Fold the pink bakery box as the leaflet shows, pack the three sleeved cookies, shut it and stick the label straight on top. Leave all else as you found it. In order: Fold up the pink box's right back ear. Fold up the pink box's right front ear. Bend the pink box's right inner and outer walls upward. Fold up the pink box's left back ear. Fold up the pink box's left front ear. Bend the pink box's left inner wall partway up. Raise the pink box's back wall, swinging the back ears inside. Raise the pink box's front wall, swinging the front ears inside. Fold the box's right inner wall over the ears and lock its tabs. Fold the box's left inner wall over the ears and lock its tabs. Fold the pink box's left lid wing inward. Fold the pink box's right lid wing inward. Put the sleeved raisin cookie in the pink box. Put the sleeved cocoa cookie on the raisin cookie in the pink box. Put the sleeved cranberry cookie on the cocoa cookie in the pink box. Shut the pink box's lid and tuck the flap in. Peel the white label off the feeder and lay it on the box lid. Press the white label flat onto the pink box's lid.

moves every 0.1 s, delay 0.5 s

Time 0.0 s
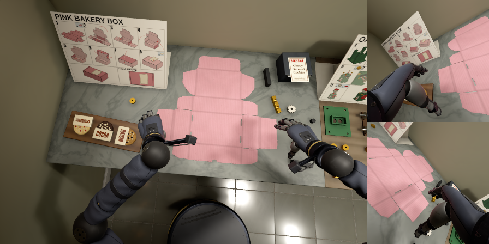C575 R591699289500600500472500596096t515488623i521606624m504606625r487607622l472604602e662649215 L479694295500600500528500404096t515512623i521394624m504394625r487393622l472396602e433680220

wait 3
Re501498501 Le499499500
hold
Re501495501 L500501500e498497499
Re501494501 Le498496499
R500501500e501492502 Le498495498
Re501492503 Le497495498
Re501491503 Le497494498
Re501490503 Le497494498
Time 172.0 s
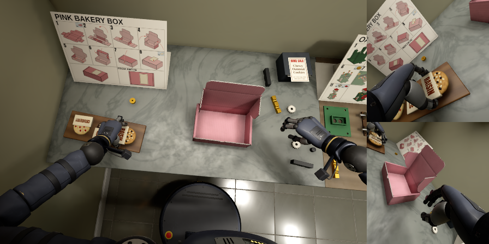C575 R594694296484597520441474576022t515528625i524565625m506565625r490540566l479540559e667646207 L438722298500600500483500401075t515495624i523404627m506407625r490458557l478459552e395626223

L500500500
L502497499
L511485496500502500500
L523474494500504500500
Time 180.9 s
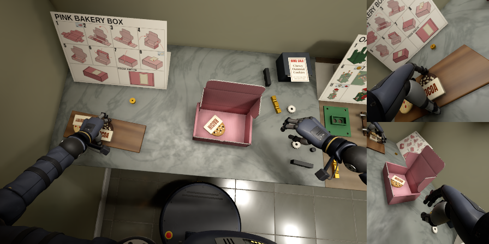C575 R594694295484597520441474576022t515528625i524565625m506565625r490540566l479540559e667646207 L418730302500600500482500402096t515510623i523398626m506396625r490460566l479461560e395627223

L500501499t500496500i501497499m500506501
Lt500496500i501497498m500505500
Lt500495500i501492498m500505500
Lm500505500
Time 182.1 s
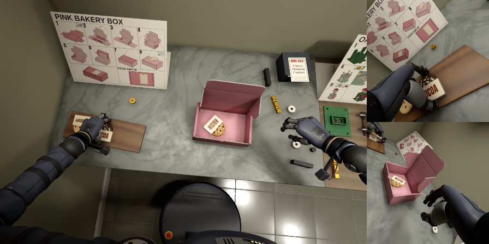C575 R594694295484597520441474576022t515528625i524565625m506565625r490540566l479540559e667646207 L418730302500600500482500402081t515497624i524399626m506404625r490460565l479461559e395627223

Lm500510500r500499497l500500498
hold
L500499500
L501489500r500499498l500499498
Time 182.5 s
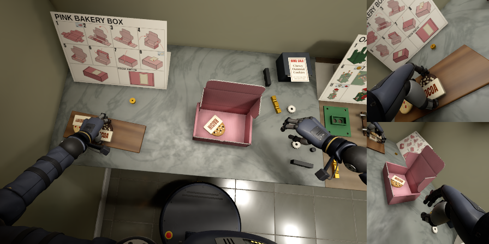C575 R594694295484597520441474576022t515528625i524565625m506565625r490540566l479540559e667646207 L418730302500600500482500402076t515495625i524404627m506404625r490460562l479461556e395627223

L503477500
L504470500
L504471499m500511500r499499499l500499499
L503482499
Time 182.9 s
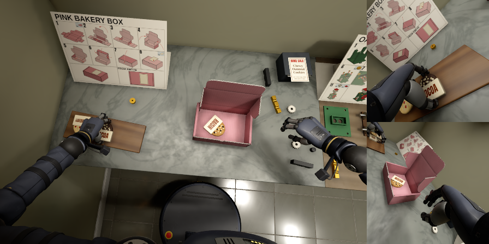C575 R594694295484597520441474576022t515528625i524565625m506565625r490540566l479540559e667646207 L418730302500600500482500402076t515495624i524404627m506404625r490459558l479460553e395627223

hold
hold
hold
hold
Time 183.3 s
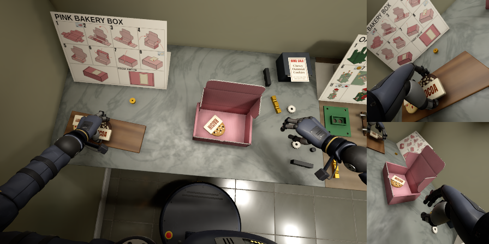C575 R594694296484597520441474576022t515528625i524565625m506565625r490540566l479540559e667646207 L419720302500600500482500402076t515495624i524404627m506404625r490458556l478459551e395623220

hold
L510485495500501500500
L522473492500503500500
L536477493500505500500
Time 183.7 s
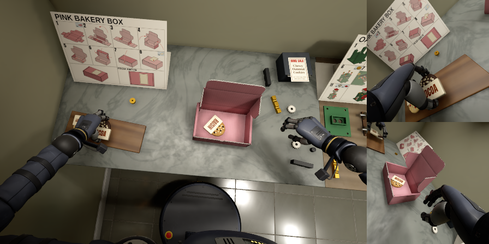C575 R594694296484597520441474576022t515528625i524565625m506565625r490540566l479540559e667646207 L420717302500600500482500402076t515495624i524404627m506405625r489458556l478458551e395620219

L548490495500507500500
L553497498500508500500
L553498499500509500500
L553498498500509500500
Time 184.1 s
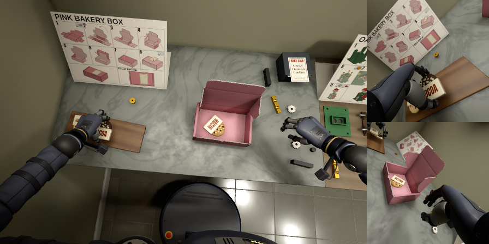C575 R593694296484597520441474576022t515528625i524565625m506565625r490540566l479540559e667646207 L423713301500600500481500402076t515495624i524404627m506405625r489458556l478458551e394619218

L553498497500509500500
L553497497500508500500e507524524
L553497498500508500500
L553497499500509500500
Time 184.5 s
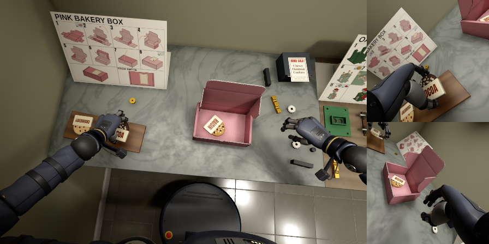C575 R594694295484597520441474576022t515528625i524565625m506565625r490540566l479540559e667646207 L443709299500600500471500404076t515495624i524404627m506405625r489458556l478458551e395619219

L553499498499509499500
L553499497500508499500
L553499496500508500500
L552499495500508500500
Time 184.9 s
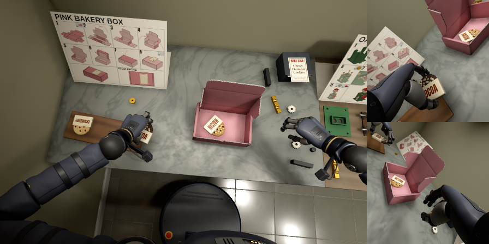C575 R594693295484597520441474576022t515528625i524565625m506565625r490540566l479540559e667646207 L466708298499600500459500409076t515495624i524404627m506405625r489458556l478458551e396630227

L552500494500508500500
L552501493500507500500e533525532
L552501493500507500500e536522531
L550501498501507500500e538520529
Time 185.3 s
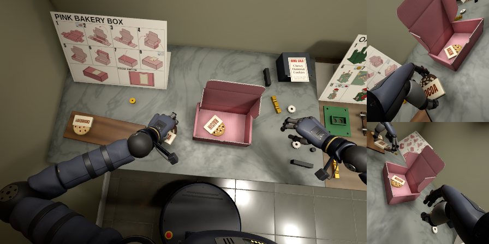C575 R594694296484597520441474576022t515528625i524565625m506565625r490540566l479540559e667646207 L489707297500600500448500415076t515495624i524404627m506405625r489458556l478458551e403642240

L547502504500506500500
L540503518500504500500
L532506531
L522515533
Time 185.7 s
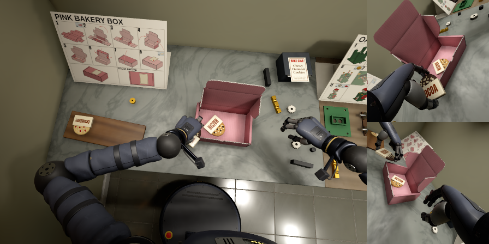C575 R594694295484597520441474576022t515528625i524565625m506565625r490540566l479540559e667646207 L511707295500600500438500421076t515495624i524404627m506405625r489458556l478458551e416654254

L514526526
L506533514
L501534504
L499530500
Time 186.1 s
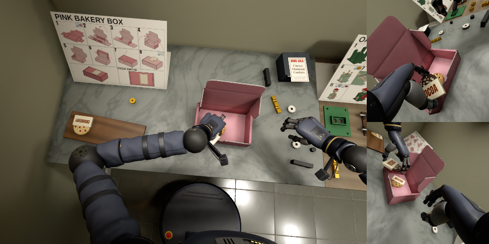C575 R594694295484597520441474576022t515528625i524565625m506565625r490540566l479540559e667646207 L528708298499600500433499426076t515495624i524404627m506405625r489458556l478458551e432662266

L499524499t500492500m500507500e502507495
L499514500t500497500m500502500
Lt500501500i500499500m500499500
Lt500502500i500498500m500498500
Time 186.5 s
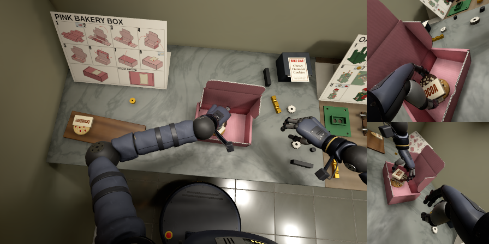C575 R594694296484597520441474576022t515528625i524565625m506565625r490540566l479540559e667646207 L535720309499600500432499426076t515495624i524404627m506405625r489458556l478458551e441666269

Lt500503500i500496499m500497500
Lt500504500m500496500
Lt500510500i500496499m500495500r500500503l500501504
Li500492498m500497500r500501504l500501503
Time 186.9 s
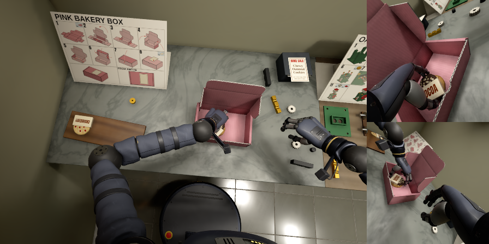C575 R594694296484597520441474576022t515528625i524565625m506565625r490540566l479540559e667646207 L535728309500600500432500426077t515496624i524404627m506404625r489458556l478458551e442669267

Lm500499500r500502507l501502505
Li500497499r500500504l501500503
Li500501500r500500504l500499503
Ll500500502
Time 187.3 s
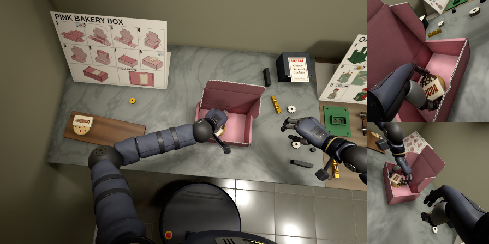C575 R594694295484597520441474576022t515528625i524565625m506565625r490540566l479540559e667646207 L535728309500600500432500426084t515500624i523404627m506400625r489458556l478459551e442669267

L500496500r500500502l500500502
L500477498r500500502
L500457495t500502499i501493498m500498500l501500501
L495456487r500501501
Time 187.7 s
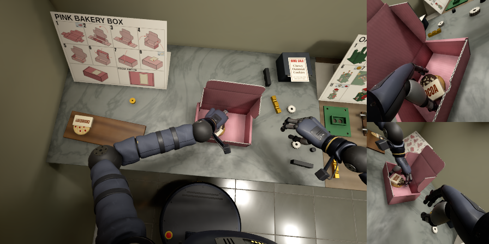C575 R594694295484597520441474576022t515528625i524565625m506565625r490540566l479540559e667646207 L535728309500600500432500426095t515508624i523398625m506398625r490459562l478460556e442669267

L487466477
L477480469l500501501e473490489
L469490467499499500500e467490482
L459496478499496500500e462487477
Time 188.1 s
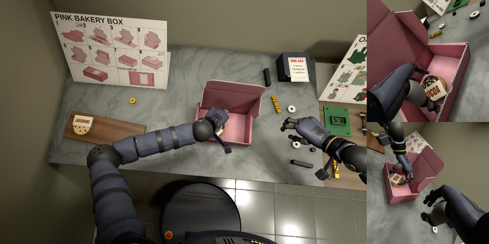C575 R594694296484597520441474576022t515528625i524565625m506565625r490540566l479540559e667646207 L535722309500600500433500426093t515508624i523402627m506398625r490459565l478460558e442668267

L452497493500494500500
L448497503500493500500
L446497507499493500500
L445498508499493500500
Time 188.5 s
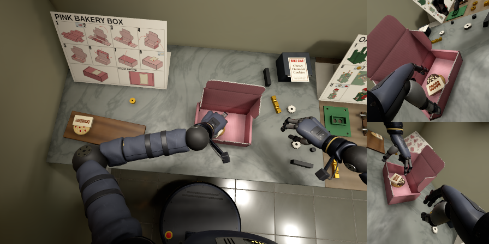C575 R594694296484597520441474576022t515528625i524565625m506565625r490540566l479540559e667646207 L530709300500600501433500426096t515510623i524396625m506396625r490460566l479460559e434663266

L445499508500493500500
L445499507500493500500
L445500507500493501500
L445501508500492501500
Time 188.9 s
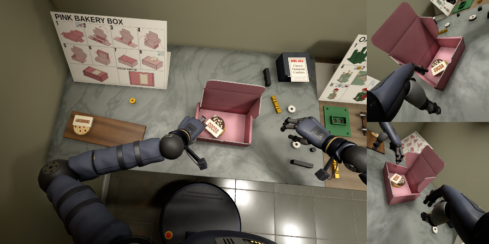C575 R594694296484597520441474576022t515528625i524565625m506565625r490540566l479540559e667646207 L508708295500600500440500420096t515510623i524396625m506396625r490460566l478461560e417656255

L446502508500492500500
L445501508500493500500
L445501507500493500500
L445501507500493500500
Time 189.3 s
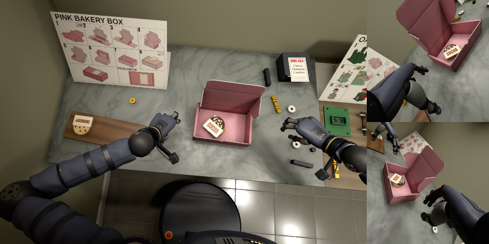C575 R594694295484597520441474576022t515528625i524565625m506565625r490540566l479540559e667646207 L484707299500600500448500414096t515510623i524396625m506396625r490460566l478461560e403643241

L446502507500493500500
L446502508500493500500
L445502508500492500500
L445501508500492500500
